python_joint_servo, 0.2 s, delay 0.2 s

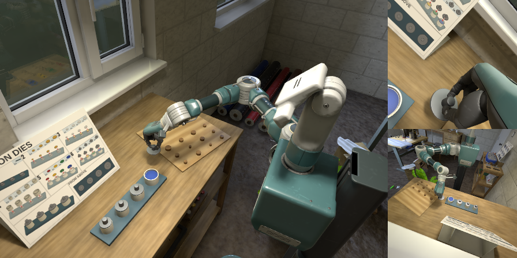R joints 86 51 -91 110 -127 67 -118, 576 -128 112, 1 0 -100, 100 9 1, 6, tips 15 31 124, 16 59 125, 6 45 63, -10 43 56, -22 42 51. Torso joints 642. Base. Camera 118 525 889, 30 -70 -65, -90 -44 6
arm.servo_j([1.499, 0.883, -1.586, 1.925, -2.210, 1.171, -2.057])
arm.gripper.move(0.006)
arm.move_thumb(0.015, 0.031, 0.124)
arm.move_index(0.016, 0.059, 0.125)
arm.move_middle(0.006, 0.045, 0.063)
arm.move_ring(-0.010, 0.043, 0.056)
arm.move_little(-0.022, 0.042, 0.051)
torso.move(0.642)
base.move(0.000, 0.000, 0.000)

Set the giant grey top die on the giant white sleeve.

arm.servo_j([1.493, 0.726, -1.583, 2.019, -2.260, 1.290, -1.899])
arm.gripper.move(0.000)
arm.move_thumb(0.017, 0.045, 0.120)
arm.move_index(0.018, 0.045, 0.121)
arm.move_little(-0.021, 0.041, 0.051)
